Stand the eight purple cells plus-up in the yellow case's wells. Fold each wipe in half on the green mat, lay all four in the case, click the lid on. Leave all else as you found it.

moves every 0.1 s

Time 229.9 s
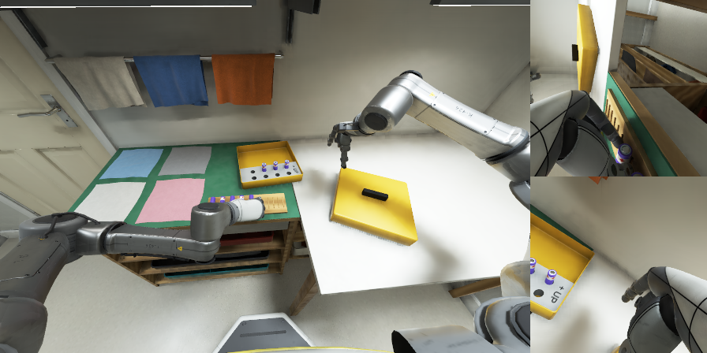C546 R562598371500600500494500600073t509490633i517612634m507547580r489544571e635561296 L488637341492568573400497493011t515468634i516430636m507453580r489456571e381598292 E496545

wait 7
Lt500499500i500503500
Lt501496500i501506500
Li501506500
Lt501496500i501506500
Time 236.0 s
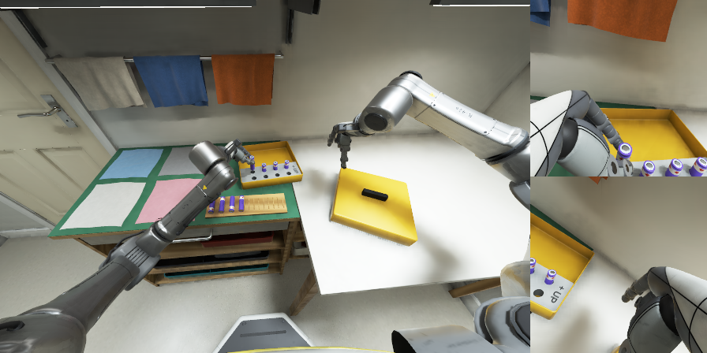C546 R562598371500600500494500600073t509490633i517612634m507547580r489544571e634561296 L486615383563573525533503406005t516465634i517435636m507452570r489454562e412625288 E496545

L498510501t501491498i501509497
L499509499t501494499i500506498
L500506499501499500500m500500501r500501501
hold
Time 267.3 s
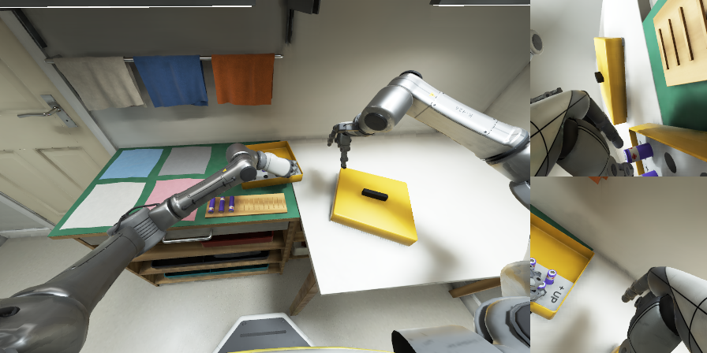C546 R562598371500600500494500600073t509490633i517612634m507547580r489544571e634561296 L523622379544553572414500552011t515468634i516429636m507453580r489456571e415611303 E496545

L480483484498493501500
L471487478497489501500
L467489474496487501500
L465491472496486502500e486518475
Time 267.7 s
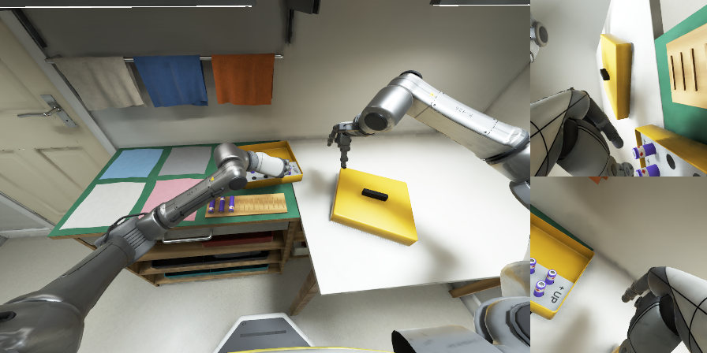C546 R562598371500600500494500600073t509490633i517612634m507547580r489544571e634561296 L513616371533556576408501540011t515468634i516429636m507453580r489456571e408616297 E496545

L464492472496486502500e487517475
L464497472496487502500e486516474
L464504473497488502500
L464509472497489502500
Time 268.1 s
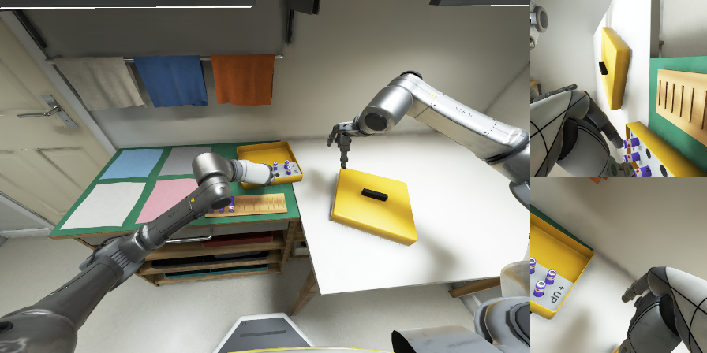C546 R562598371500600500494500600073t509490633i517612634m507547580r489544571e634561296 L497615360518561577402500522011t515468634i516430636m507453580r489456571e402623286 E496545

L464511472497490501500
L465512472497490501500
L465512472497490502500
L465512472497490502500e486512464
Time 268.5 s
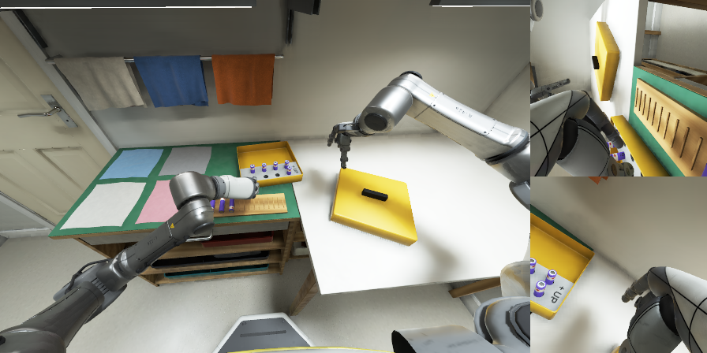C546 R562598371500600500494500600073t509490633i517612634m507547580r489544571e635561296 L483620349506564576400499508011t515468634i516430636m507453580r489456571e394628271 E496545

L465512472496489502500
L470517476497490502500
L480524485498493501500
L490527493498495501500
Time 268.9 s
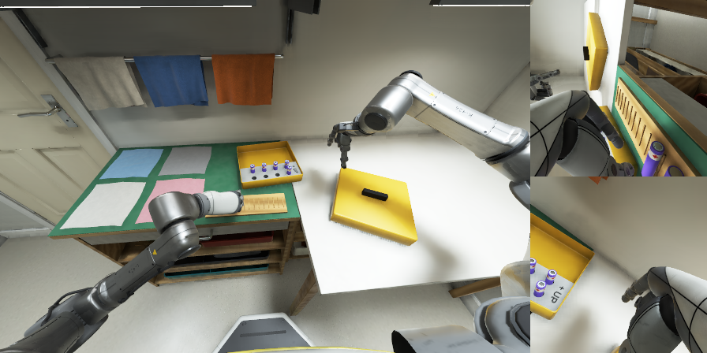C546 R562598371500600500494500600073t509490633i517612634m507547580r489544571e635561297 L470627340495567574400498495011t515468634i516430636m507453580r489456571e389632256 E496545

L496521498
L499514499
L499510500
L500508500
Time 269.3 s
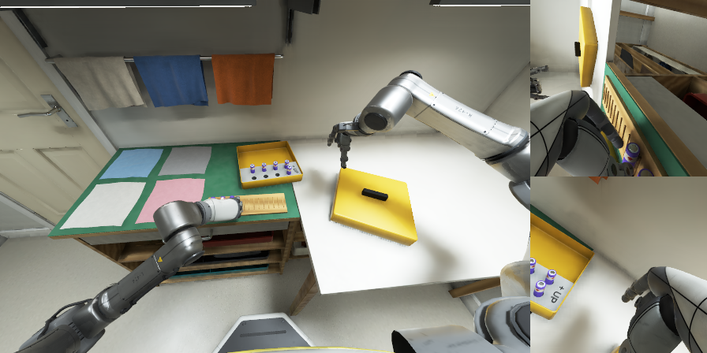C546 R562598371500600500494500600073t509490633i517612634m507547580r489544571e634561296 L469634340493568573400497493011t515468634i516430636m507453580r489456571e390634251 E496545

L500507500
L500505499
L499502499
hold
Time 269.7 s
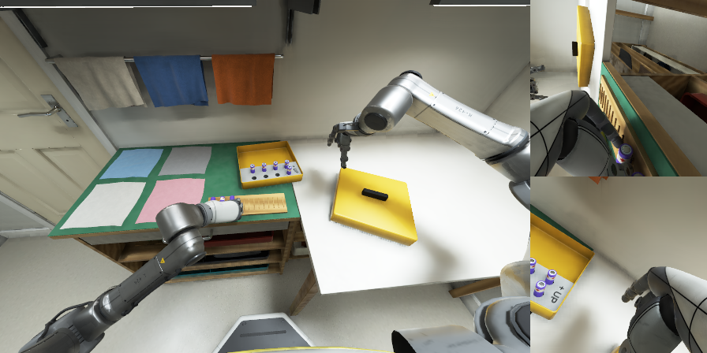C546 R562598371500600500494500600073t509490633i517612634m507547580r489544571e634561297 L469637340493568573400497493011t515468634i516430636m507453580r489456571e390634250 E496545

hold
hold
hold
L500500499
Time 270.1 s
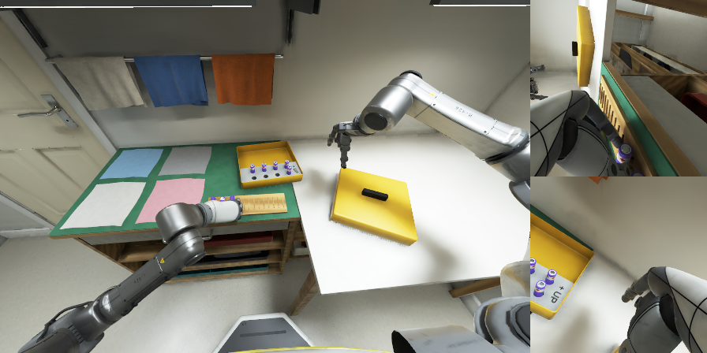C546 R562598371500600500494500600073t509490633i517612634m507547580r489544571e634561297 L469637340493568573400497493011t515468634i516430636m507453580r489456571e390634250 E496545

hold
hold
L499500499i500501500
hold
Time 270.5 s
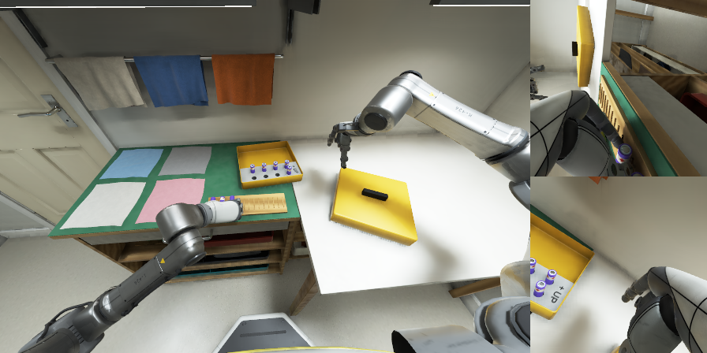C546 R562598371500600500494500600073t509490633i517612634m507547580r489544571e634561297 L469637340493568573400497493010t515468634i516430636m507453580r489456571e390634250 E496545

hold
Li500500499
hold
hold
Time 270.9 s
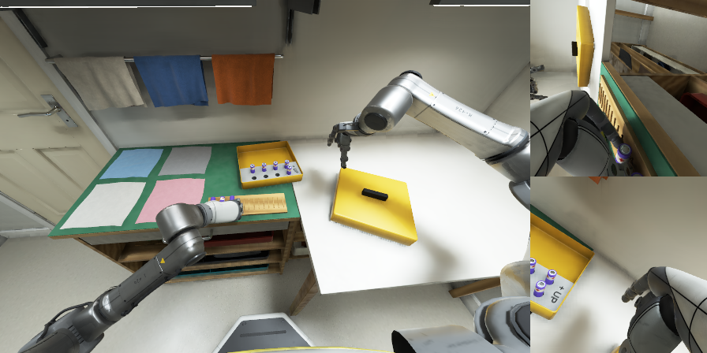C546 R562598371500600500494500600073t509490633i517612634m507547580r489544571e634561297 L469637340493568573400497493010t515468634i516431635m507453580r489456571e390634250 E496545

hold
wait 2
Li500500501
hold
hold
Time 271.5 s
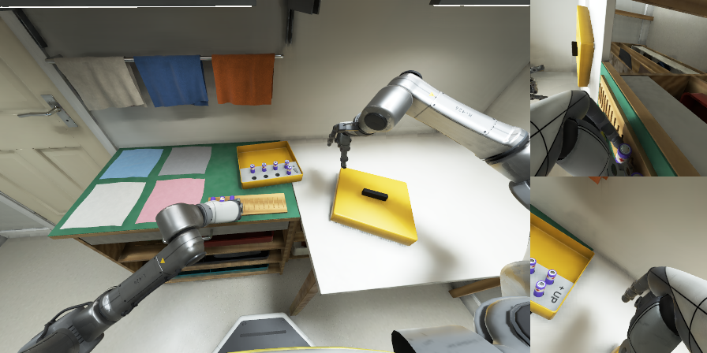C546 R562598371500600500494500600073t509490633i517612634m507547580r489544571e634561297 L469637340493568573400497493010t515468634i516431636m507453580r489456571e390634250 E496545

hold
hold
hold
Lt500498500i500504500
Lt501495500i501506500
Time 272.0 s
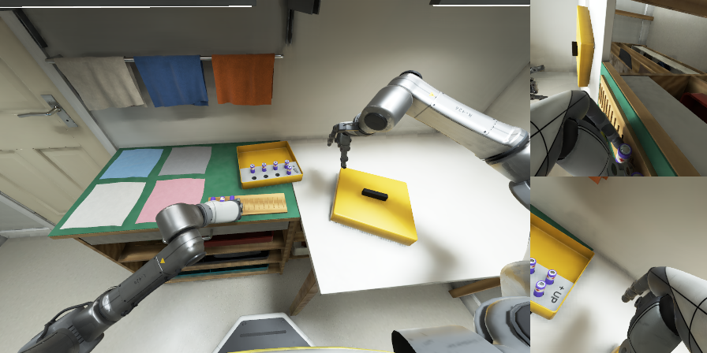C546 R562598371500600500494500600073t509490633i517612634m507547580r489544571e634561297 L469637340493568573400497493008t516467634i516432636m507453580r489456571e390634250 E496545

Li501507500
Lt500498500i501507499
Lt500496499i501507498m500500499r500500499
Lt501490497i502511496m500500497r500500497
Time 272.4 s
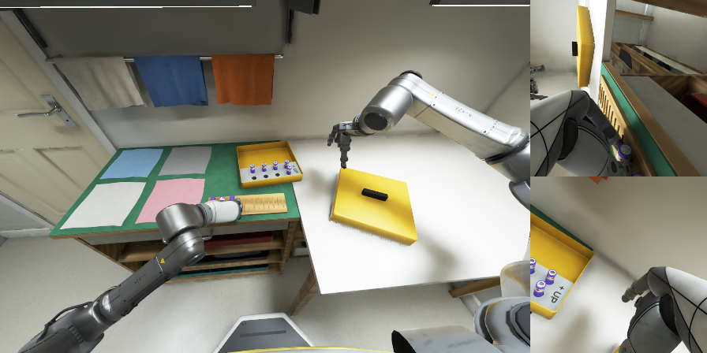C546 R562598371500600500494500600073t509490633i517612634m507547580r489544571e634561297 L469637340493568573400497493006t516466635i517436636m507453580r489456571e390634250 E496545

Lt501490497i502508497m500500496
Lt501493498i501506498r500500497
Lt500492498i501508498m500500497r500500497
Lt501494498i501507498m500500497r500500497
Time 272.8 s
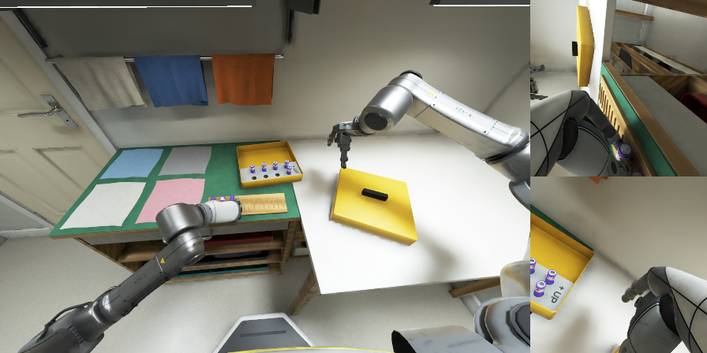C546 R562598371500600500494500600073t509490633i517612634m507547580r489544571e635561297 L469637340493568573400497493005t516465634i517435636m507453575r489456567e390634250 E496545

Lt500494498m500500497r500500497
Lm500500497r500499497
Lt501493498m500500497
Lt501491498i501509497m500500497r500499498
Lt501490498i502510497m500500497r500499498
Lt501494499i501506498m500499498r500499498
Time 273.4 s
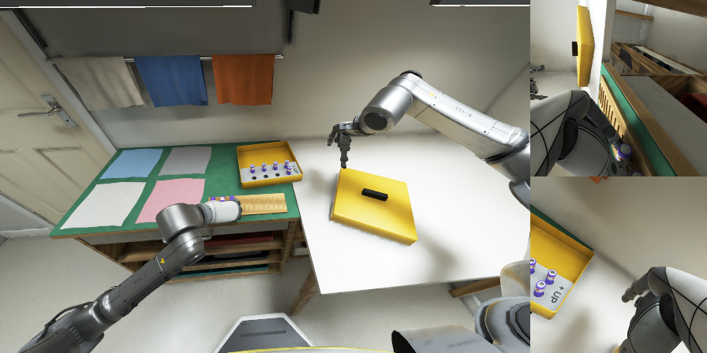C546 R562598371500600500494500600073t509490633i517612634m507547580r489544571e634561297 L469637340493568573400497493005t516466634i517436636m507453570r489455562e390634250 E496545

Lr500499499
Lt501492498i501508498
Lt501493498i501507498r500500501
L500495499m500500501
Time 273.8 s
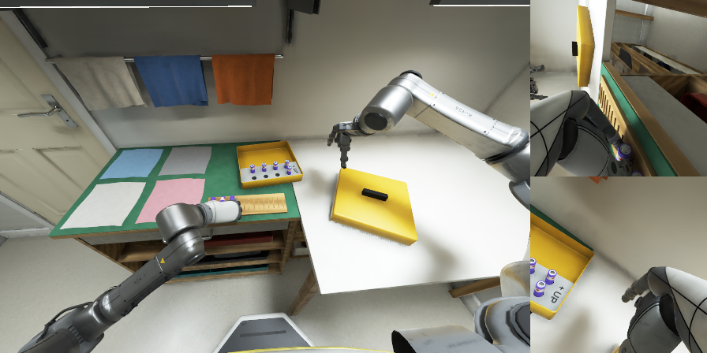C546 R562598371500600500494500600073t509490633i517612634m507547580r489544571e634561297 L469637340493568573400497493006t516466634i517436636m507452569r489454561e390634250 E496545

L500489500
L501482501499497498500
L502477502497494494500e511503512
L504478503495491491500e517506510
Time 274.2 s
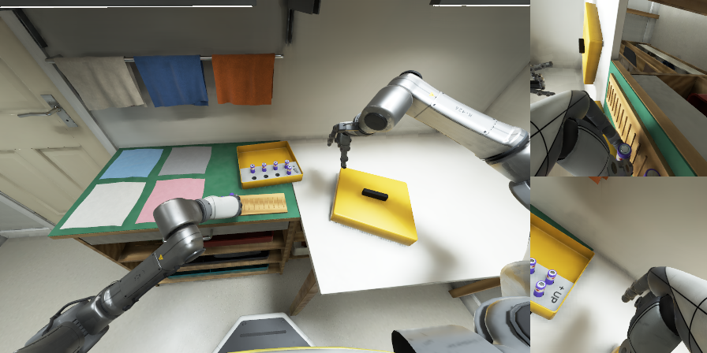C546 R562598371500600500494500600073t509490633i517612634m507547580r489544571e635561296 L470631341492570571401500489006t516466634i517436636m507452570r489454562e392634254 E496545

L505481505494489489500e521508509
L505484506494488488500e523510508
L505485506494488487500e524510508
L505485506494488487500e525509508
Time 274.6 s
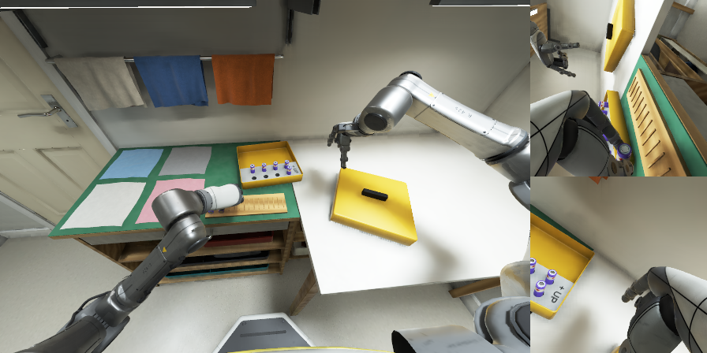C546 R562598371500600500494500600073t509490633i517612634m507547580r489544571e634561296 L472624343494577563405515472006t516466634i517436636m507452570r489454562e401638257 E496545

L505485505494488488500e526508508
L504486505493488488500e526507508
L504486505493488488500
L505486506494488487500
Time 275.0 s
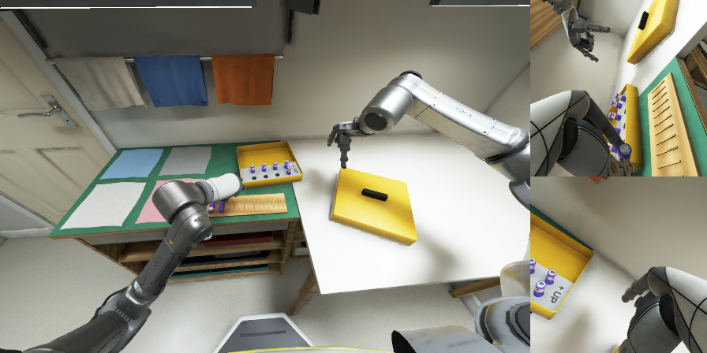C546 R562598371500600500494500600073t509490633i517612634m507547580r489544571e634561296 L474619345499584554415528455006t516466634i517436636m507452570r489454562e412641260 E496545

L507488507494488487500
L509491509494488488500
L510494510494488488500e524502509
L510496511494488488500e514499510
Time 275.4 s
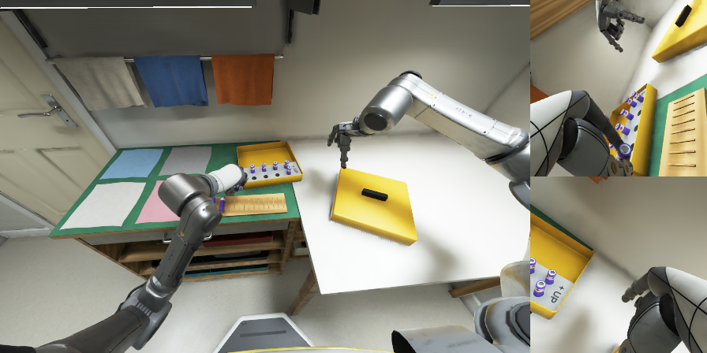C546 R562598371500600500494500600073t509490633i517612634m507547580r489544571e634561296 L478616349506589546431537438006t516466634i517436636m507452570r489454562e423643263 E496545

L510496511494488488500i501506498e508497511
L510495511494488487500t501492498i501508498e507496511
L511496510494488487500i501507498e507496511
L511496510494488488500t501491498i501509498m500500499e507496511
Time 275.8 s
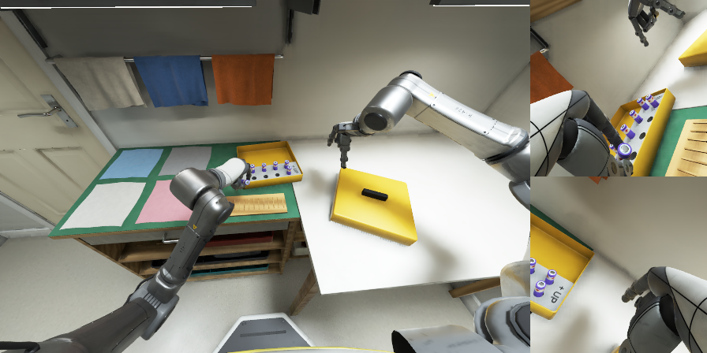C546 R562598371500600500494500600073t509490633i517612634m507547580r489544571e634561296 L484614353515591539450541424006t516465634i517435636m507452570r489454562e426642268 E496545

L510496511493488488500t502490497i502510497r500500499e507496511
L510496511494488487500t502489497i502512496m500500498e507496511
L510496511494488487500t502487496i502513495e507496511
L510496510494488487500t502486496i502514495r500499499e507496511
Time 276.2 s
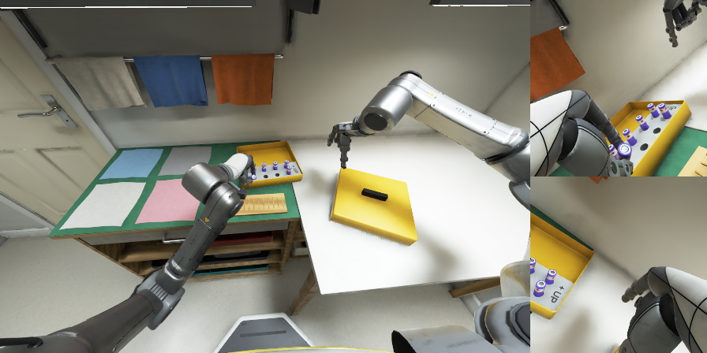C546 R562598371500600500494500600073t509490633i517612634m507547580r489544571e634561296 L488613358525591534472540413005t516465634i517436636m508452568r489454561e429640272 E496545

L510496510494488488500e507495511
L510497510494488488500e507495511
L510496511494488487500e507494511
L510497511493488487500e508494511
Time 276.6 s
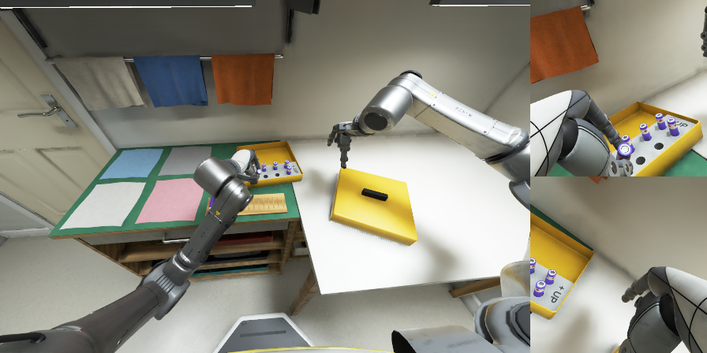C546 R562598371500600500494500600073t509490633i517612634m507547580r489544571e634561296 L493612363536588530494534406005t516465634i517436636m508452568r489453560e432638276 E496545

L511497510493488487500e508494512
L511496510494488488500e507494512
L510496510494488488500e507494511
L510496510494488487500e507493511
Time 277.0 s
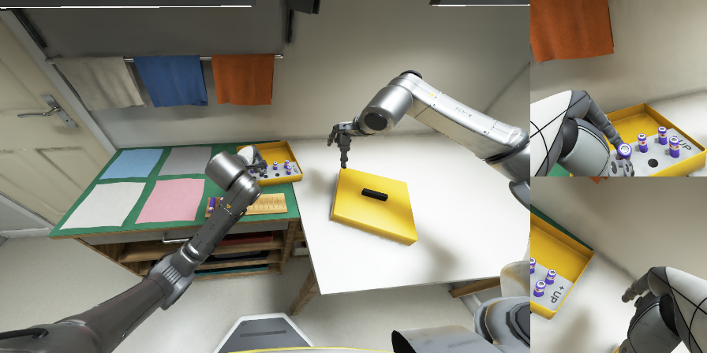C546 R562598371500600500494500600073t509490633i517612634m507547580r489544571e634561296 L499611367546584529516524404005t516465634i517436636m508452568r489453560e435635281 E496545

L511498510493488487500e507493511
L514500513494488488500e506491514
L518504517494488488500e504489516
L519508518494489489500e501488517
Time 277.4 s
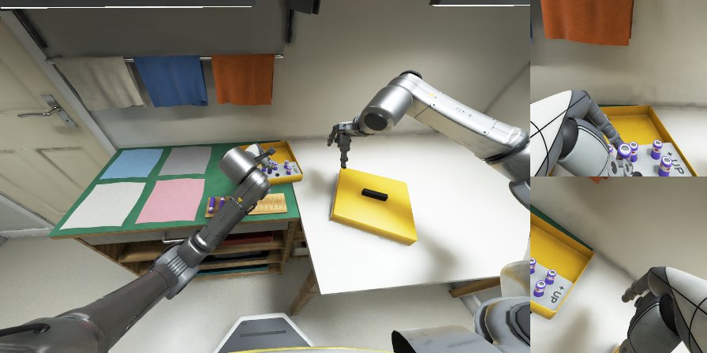C546 R562598371500600500494500600073t509490633i517612634m507547580r489544571e634561296 L505611374556577530536510407005t516465634i517436636m508452568r489453560e438632287 E496545

L518512517495491490500e498488516
L512513512497494493500e495491511
L506511506499497497500e493495506
L501510500500499499500t502487496i502512496e491498503
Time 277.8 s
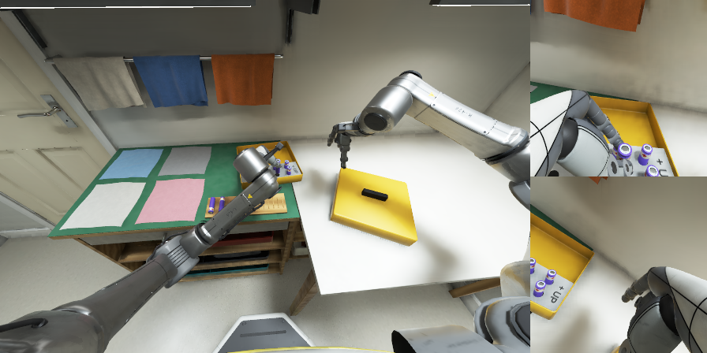C546 R561598371500600500494500600073t509490633i517612634m507547580r489544571e634561296 L512617379561573531545501411005t516465634i517436636m508452568r489453560e436628291 E496545

L499509499t502489497i501510497e490499502
L499506499t502493498i501506498e493499501
Lt502494498m499500501r500501501
hold
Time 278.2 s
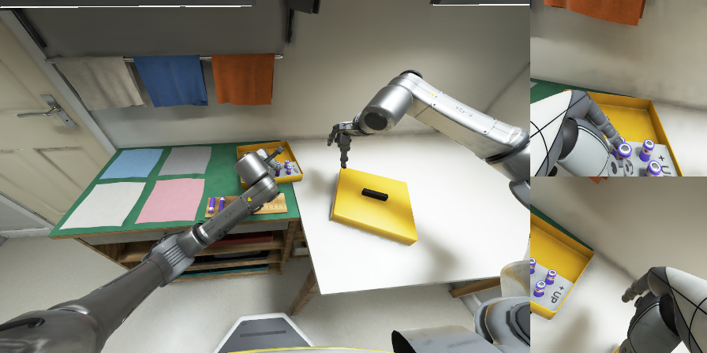C546 R562598371500600500494500600073t509490633i517612634m507547580r489544571e634561296 L512619379561573532545501411005t516465634i517435636m507452568r489453561e434628291 E496545

Lm500500502r500501501
hold
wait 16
Lt502493499r500500501
Lt502493499
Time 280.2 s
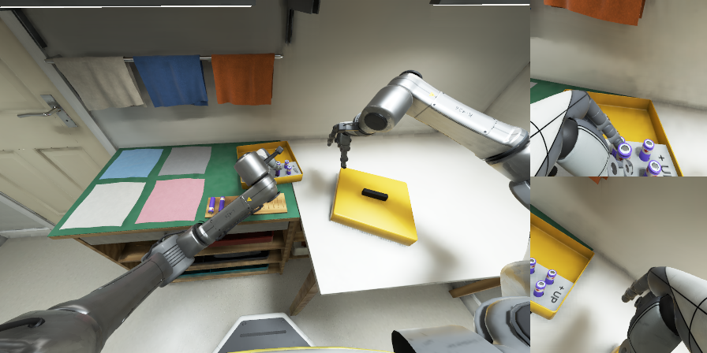C546 R562598371500600500494500600073t509490633i517612634m507547580r489544571e634561296 L512619379561573531545501411006t516465634i517435636m507452570r489454562e434628291 E496545

Lt502493499
Lt502493498
Lt503493498
Lt503493498
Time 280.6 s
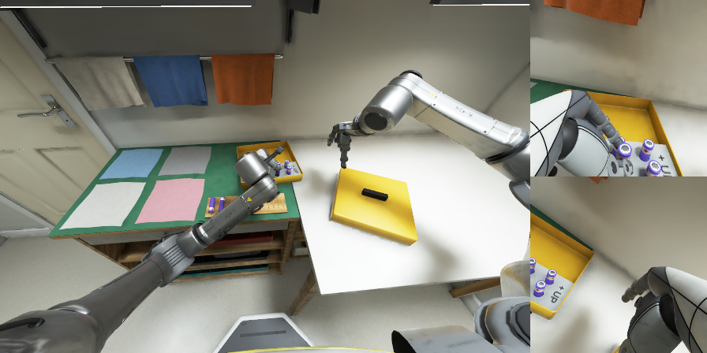C546 R562598371500600500494500600073t509490633i517612634m507547580r489544571e634561296 L512619379561573531545501411005t516465634i517435636m507452570r489454562e434628291 E496545

Lt503494498
Lt503494498
Lt503494498
Lt503494499
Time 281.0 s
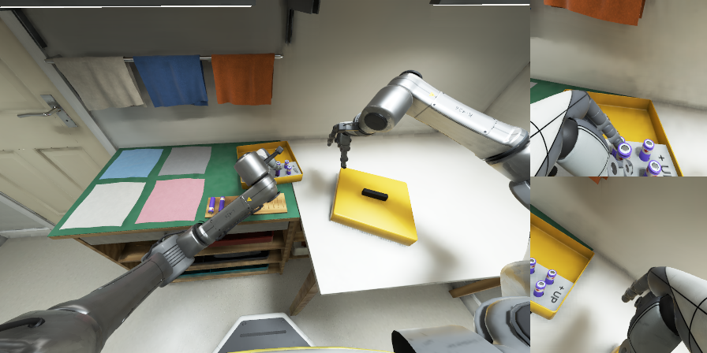C546 R562598371500600500494500600073t509490633i517612634m507547580r489544571e634561296 L512619379561573531545501411005t516465634i517435636m507452570r489454562e434628291 E496545

Lt503494499
Lt503493499
Lt503493498
Lt503493498
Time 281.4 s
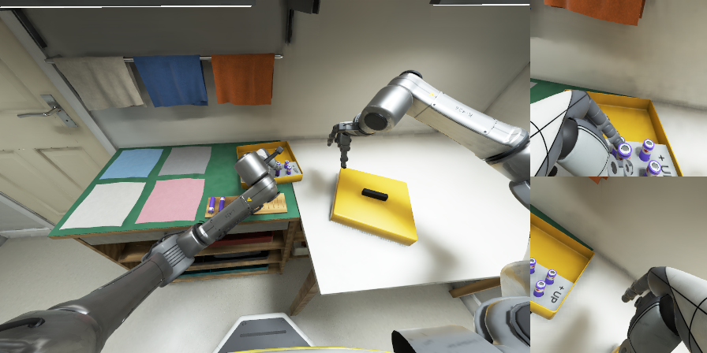C546 R562598371500600500494500600073t509490633i517612634m507547580r489544571e634561296 L512619379561573531545501411005t516465634i517435636m507452570r489454562e434628291 E496545

Lt503494498
Lt503494498
Lt503494499
Lt503494499
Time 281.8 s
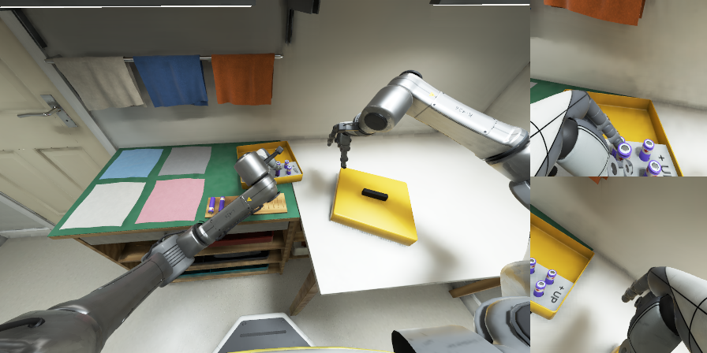C546 R562598371500600500494500600073t509490633i517612634m507547580r489544571e634561296 L512619379561573531545501411006t516465634i517435636m507452570r489454562e434628291 E496545

Lt503493499
L499500499t503493498
L498501500t503493498e495497503
L498502500t503494498e492495504
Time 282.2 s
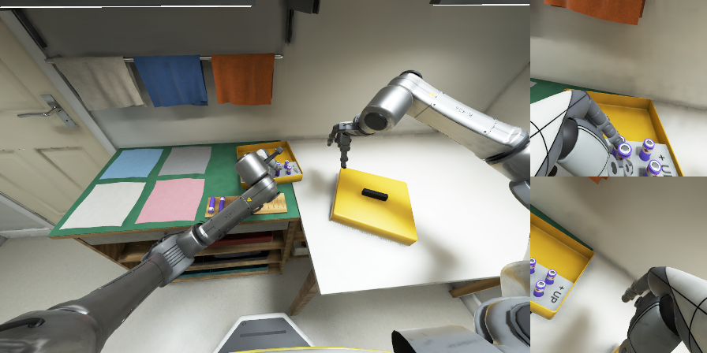C546 R562598371500600500494500600073t509490633i517612634m507547580r489544571e634561296 L511620379561573531545501411005t516465634i517435636m507452570r489454562e433628291 E496545

Lt503494498
Lt503494499
Lt503494499
Lt503493499
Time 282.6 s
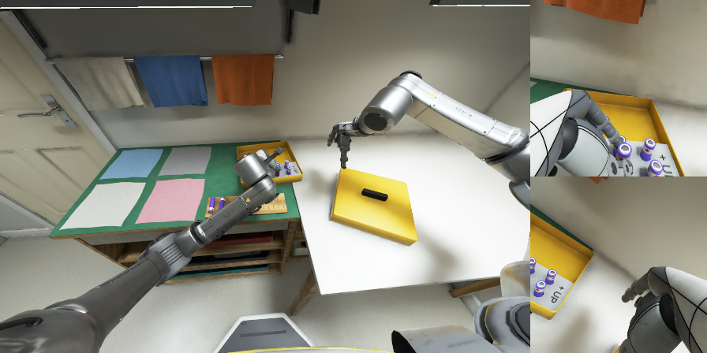C546 R562598371500600500494500600073t509490633i517612634m507547580r489544571e634561296 L511620380561573532545501411006t516465634i517435636m507452570r489454562e431627292 E496545

Lt503493498
Lt503493498
Lt503494498
Lt503494498
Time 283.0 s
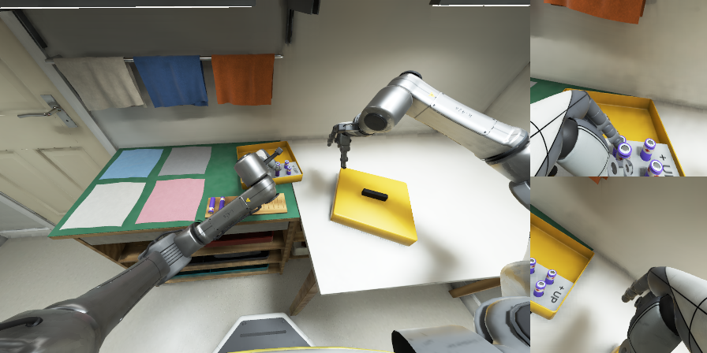C546 R562598371500600500494500600073t509490633i517612634m507547580r489544571e634561296 L511620380561573531545501411005t516465634i517435636m507452570r489454562e431627292 E496545

Lt503494499
Lt503494499
Lt503493499
Lt503493498
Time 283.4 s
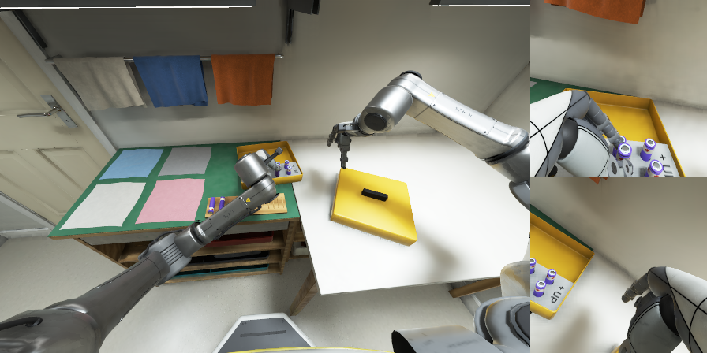C546 R562598371500600500494500600073t509490633i517612634m507547580r489544571e634561296 L511620380561573531545501411006t516465634i517435636m507452570r489454562e431627292 E496545

Lt503493498
Lt503494498
Lt503494499
Lt503494499
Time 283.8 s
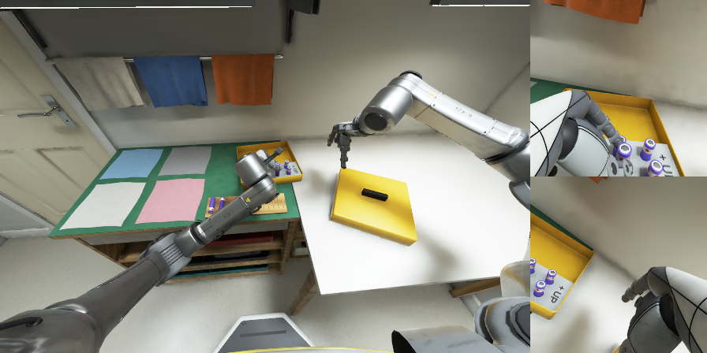C546 R562598371500600500494500600073t509490633i517612634m507547580r489544571e634561296 L511620380561573531545501411006t516465634i517435636m507452570r489454562e431627292 E496545

Lt503494499
Lt503493498
Lt503493498
Lt503493498
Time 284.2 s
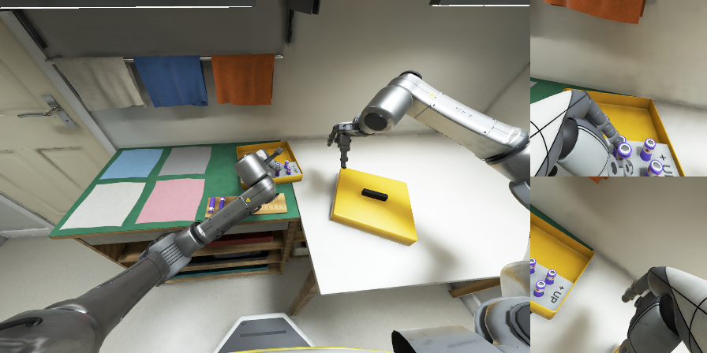C546 R562598371500600500494500600073t509490633i517612634m507547580r489544571e634561296 L511620380561573531545501411005t516465634i517435636m507452570r489454562e431627292 E496545

Lt503494498
Lt503494499
Lt503494499
Lt503494499
Lt503493498
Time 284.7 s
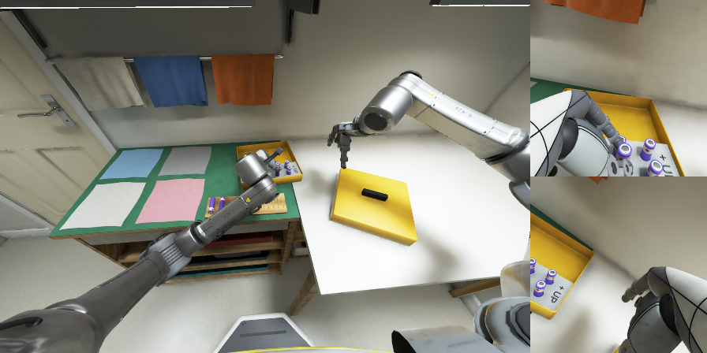C546 R562598371500600500494500600073t509490633i517612634m507547580r489544571e634561296 L511620380561573531545501411006t516465634i517435636m507452570r489454562e431627292 E496545

Lt503493498
Lt503493498
Lt503494498
Lt503494499
Lt503494499
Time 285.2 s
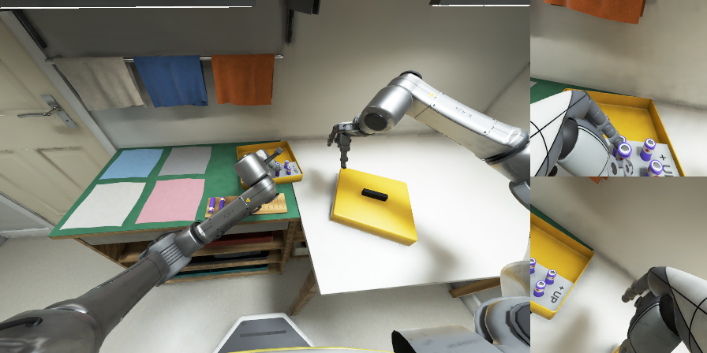C546 R562598371500600500494500600073t509490633i517612634m507547580r489544571e634561296 L511620380561573531545501411006t516465634i517435636m507452570r489454562e431627292 E496545

Lt503494499
L499500499t503493498e497498502
L499501499t503493498e494496504
L498503499t503493498e492495505
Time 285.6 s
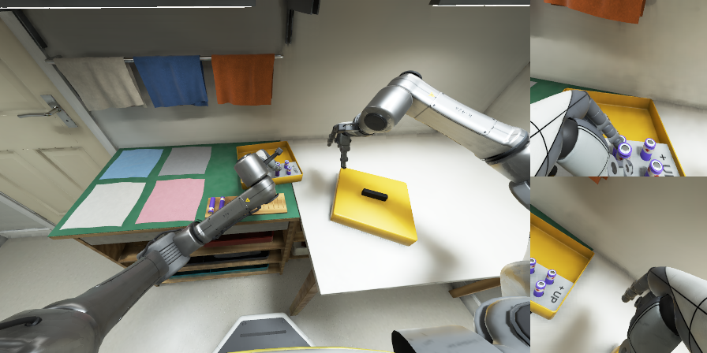C546 R562598371500600500494500600073t509490633i517612634m507547580r489544571e634561296 L511621380561573532545501411005t516465634i517435636m507452570r489454562e430626293 E496545

L499504499t503493498i500507498e492496504
L499507499t503492498i500508498e494498502
L499510499t503490498i501509498m500500499r500499499e497501499
L499510499t504489497i502511497r500499498e499502497
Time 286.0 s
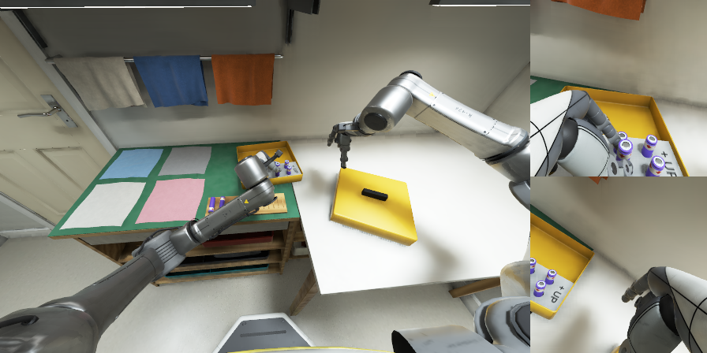C546 R562598371500600500494500600073t509490633i517612634m507547580r489544571e634561296 L511623379561573532545501411005t516465634i517435636m507452570r489454562e428625293 E496545

L499509499t504487496i502512496m500500498
L499507499t504486496i502513496
L499507500t504486496
Lt504485496
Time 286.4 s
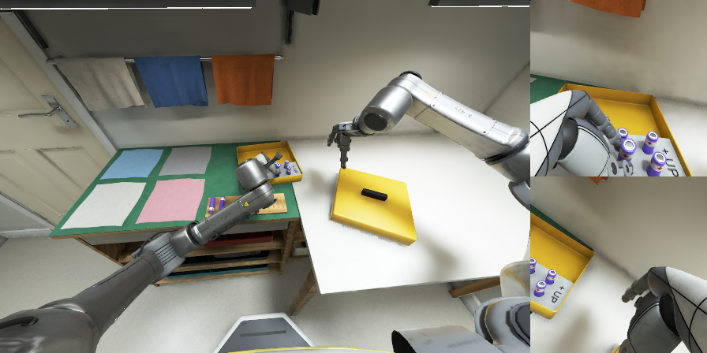C546 R562598371500600500494500600073t509490633i517612634m507547580r489544571e634561297 L511624380561573532545501411005t516466634i518437635m507452568r489453561e427626293 E496545

Lt504485496i501511496
Lt504485496
Lt504485495
Lt504484496
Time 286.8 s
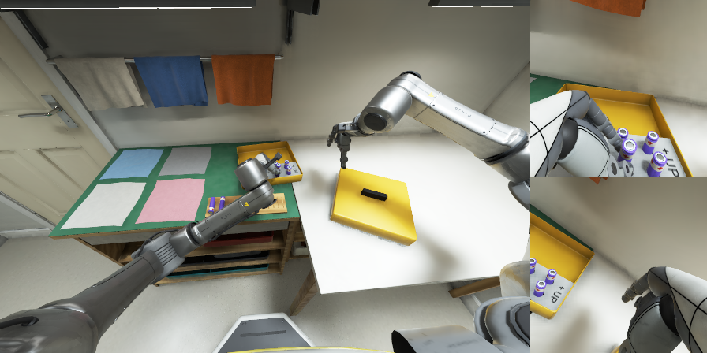C546 R562598371500600500494500600073t509490633i517612634m507547580r489544571e634561297 L511625380561573532545501411005t516467634i517438635m507452568r489453561e427626293 E496545

Lt505484496
Lt505484496i502509497
Lt505484495i501509497
Lt505484495
Lt505484495
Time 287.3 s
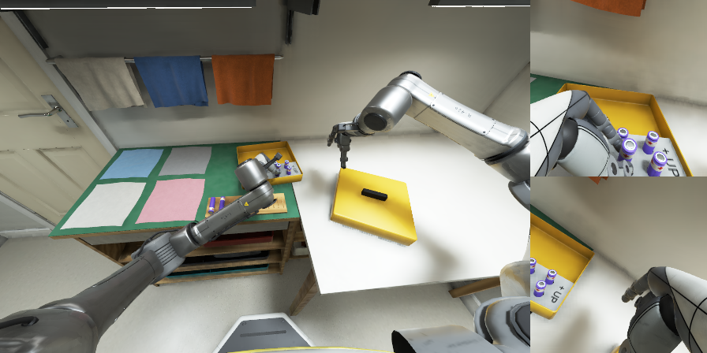C546 R562598371500600500494500600073t509490633i517612634m507547580r489544571e634561297 L511625380561573532545501411005t516466634i517438635m507452568r489453561e427626293 E496545

Lt505484495
Lt505484496
Lt505484496
Lt505484496
Lt505484495
Lt505484495
Lt505484495
Lt505484495
Lt505484495
Lt505484495
Lt505484495
Lt505484495
Lt505484495
Lt505484495
Lt505484495
Lt505484495
Lt505484495
Lt505484495
Lt505484495
Lt505484495
Lt505484495
Lt505484495
Lt505484495
Lt505484495
Lt505484495
Lt505484495
Lt506484495
Lt506484495
Lt506484495
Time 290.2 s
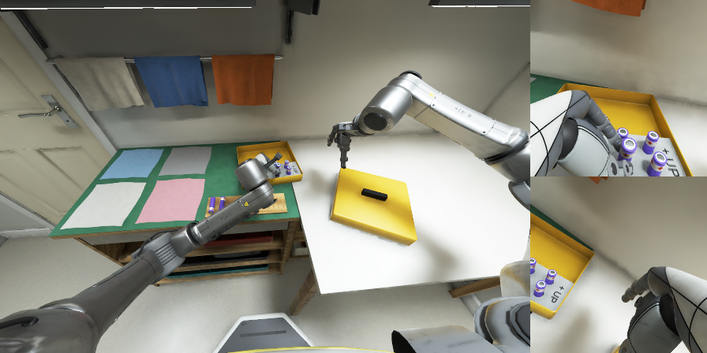C546 R562598371500600500494500600073t509490633i517612634m507547580r489544571e634561297 L511625380561573532545501411005t516466634i517437635m507452568r489453561e427626293 E496545

Lt506484495
Lt506484495
Lt506484495
Lt506484495
Lt506484495
Lt506484495
Lt506484495
Lt506484495
Lt506484495
L499503500t506484495
L499501500t506484495
L500499500t506484495
L500497499t506484495
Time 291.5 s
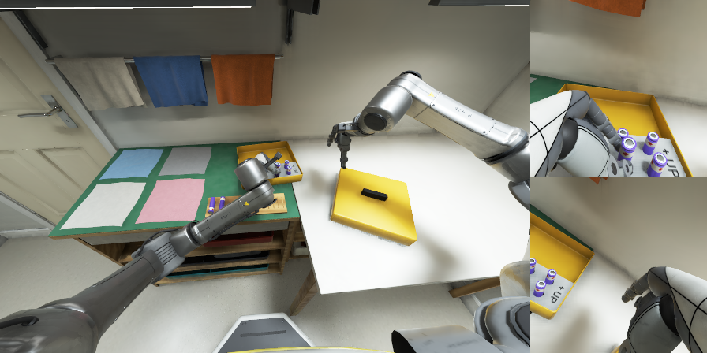C546 R562598371500600500494500600073t509490633i517612634m507547580r489544571e634561297 L511624380561573532545501411005t516465634i517436635m507452568r489453561e427626293 E496545

L499496499t506484495
L499494498t505488497i502510497
Lt503494499i501508498
Lt502496499i501507498m500500501
